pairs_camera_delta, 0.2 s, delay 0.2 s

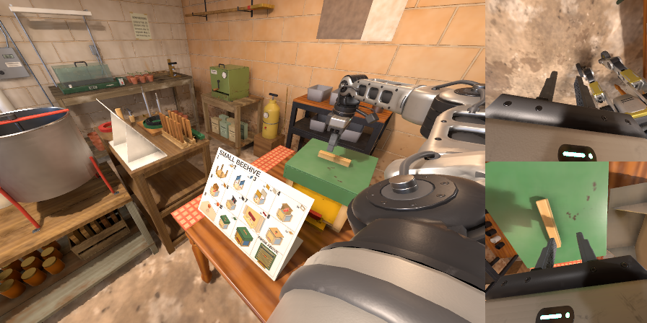R 334 -60 657, 0 81 59, -64 45 -62, 40. L -397 240 211, 0 81 58, 99 -7 9, 34. Base. Head -46 36. Camera 646, 0 -81 -58

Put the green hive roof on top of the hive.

R: position x=-63 y=-6 z=-47 rotation rx=-0.2 ry=-0.1 rz=+0.2 | L: position x=+0 y=+0 z=+0 | base forward=+0 left=+0 turn_left=+0.0
